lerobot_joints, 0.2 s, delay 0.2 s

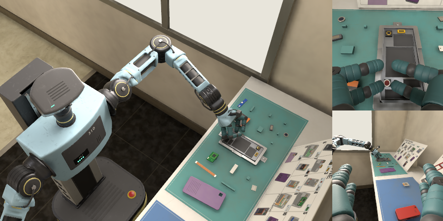R joints 24 57 31 98 -43 93 -132, 391 -336 289, 27 96 -7, 96 -26 10, 112, tips 19 -66 131, 19 66 131, -19 66 131, -19 -66 131. L joints 48 95 -52 113 -109 41 -61, 540 438 29, 74 -1 -68, -1 -100 0, 9, tips 19 13 109, 19 -13 109, -19 -12 108, -19 13 109. Torso joints 521. Base. Camera 763 -325 1290, -36 45 -82, 80 59 -3
{"right_j1.pos": 23.5, "right_j2.pos": 57.0, "right_j3.pos": 31.2, "right_j4.pos": 98.2, "right_j5.pos": -43.4, "right_j6.pos": 93.0, "right_j7.pos": -132.3, "right_grip.pos": 100, "right_thumb_x.pos": 18.6, "right_thumb_y.pos": -65.8, "right_thumb_z.pos": 131.2, "right_index_x.pos": 18.6, "right_index_y.pos": 65.7, "right_index_z.pos": 131.2, "right_middle_x.pos": -18.6, "right_middle_y.pos": 65.7, "right_middle_z.pos": 131.2, "right_ring_x.pos": -18.6, "right_ring_y.pos": -65.7, "right_ring_z.pos": 131.2, "left_j1.pos": 47.9, "left_j2.pos": 95.1, "left_j3.pos": -51.5, "left_j4.pos": 112.8, "left_j5.pos": -108.9, "left_j6.pos": 41.2, "left_j7.pos": -61.4, "left_grip.pos": 8, "left_thumb_x.pos": 18.6, "left_thumb_y.pos": 12.7, "left_thumb_z.pos": 109.3, "left_index_x.pos": 18.6, "left_index_y.pos": -12.8, "left_index_z.pos": 109.3, "left_middle_x.pos": -18.6, "left_middle_y.pos": -12.4, "left_middle_z.pos": 108.3, "left_ring_x.pos": -18.6, "left_ring_y.pos": 12.8, "left_ring_z.pos": 109.2, "t1.pos": 521.0, "forward.pos": 0.0, "left.pos": 0.0, "turn_left.pos": 0.0}

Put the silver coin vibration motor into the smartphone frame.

{"right_j1.pos": 23.6, "right_j2.pos": 57.0, "right_j3.pos": 31.2, "right_j4.pos": 98.2, "right_j5.pos": -43.4, "right_j6.pos": 93.0, "right_j7.pos": -132.3, "right_grip.pos": 100, "right_thumb_x.pos": 18.6, "right_thumb_y.pos": -65.8, "right_thumb_z.pos": 131.2, "right_index_x.pos": 18.6, "right_index_y.pos": 65.7, "right_index_z.pos": 131.2, "right_middle_x.pos": -18.6, "right_middle_y.pos": 65.7, "right_middle_z.pos": 131.2, "right_ring_x.pos": -18.6, "right_ring_y.pos": -65.7, "right_ring_z.pos": 131.2, "left_j1.pos": 48.7, "left_j2.pos": 94.6, "left_j3.pos": -50.3, "left_j4.pos": 112.1, "left_j5.pos": -107.5, "left_j6.pos": 43.2, "left_j7.pos": -62.6, "left_grip.pos": 23, "left_thumb_x.pos": 18.6, "left_thumb_y.pos": 21.3, "left_thumb_z.pos": 109.3, "left_index_x.pos": 18.6, "left_index_y.pos": -21.1, "left_index_z.pos": 109.3, "left_middle_x.pos": -18.6, "left_middle_y.pos": -25.7, "left_middle_z.pos": 109.6, "left_ring_x.pos": -18.6, "left_ring_y.pos": 21.0, "left_ring_z.pos": 109.3, "t1.pos": 520.9, "forward.pos": 0.0, "left.pos": 0.0, "turn_left.pos": 0.0}
